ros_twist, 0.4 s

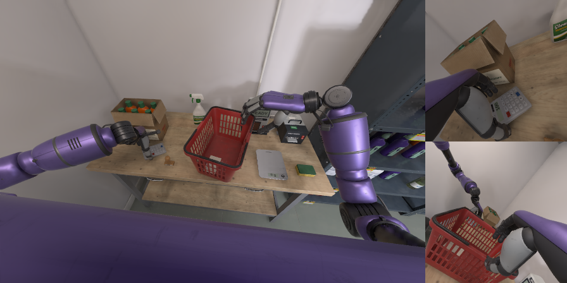R 700 -136 1189, 12 42 -90, 23 87 44, 72, tips 26 33 217, 37 131 220, 7 131 219, -22 132 213, -48 135 191. L 671 507 946, 3 -1 -100, -83 -55 -2, 122, tips 26 -8 217, 36 -156 220, 7 -156 219, -22 -157 213, -48 -159 190. Camera 116 9 1673, 68 8 -73, 11 -99 0

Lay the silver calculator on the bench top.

right_twist: {linear: {x: 0.000, y: 0.000, z: 0.000}, angular: {x: 0.00, y: 0.00, z: 0.00}}
right_gripper: {position: 0.072}
right_thumb: {thumb_x: 0.000, thumb_y: 0.000, thumb_z: 0.000}
right_index: {index_x: 0.000, index_y: 0.000, index_z: 0.000}
right_middle: {middle_x: 0.000, middle_y: 0.000, middle_z: 0.000}
right_ring: {ring_x: 0.000, ring_y: 0.000, ring_z: 0.000}
right_little: {little_x: 0.000, little_y: 0.000, little_z: 0.000}
left_twist: {linear: {x: 0.016, y: -0.022, z: -0.040}, angular: {x: -0.02, y: 0.00, z: 0.00}}
left_gripper: {position: 0.122}
left_thumb: {thumb_x: 0.000, thumb_y: 0.000, thumb_z: 0.000}
left_index: {index_x: 0.000, index_y: 0.000, index_z: 0.000}
left_middle: {middle_x: 0.000, middle_y: 0.000, middle_z: 0.000}
left_ring: {ring_x: 0.000, ring_y: 0.000, ring_z: 0.000}
left_little: {little_x: 0.000, little_y: 0.000, little_z: 0.000}
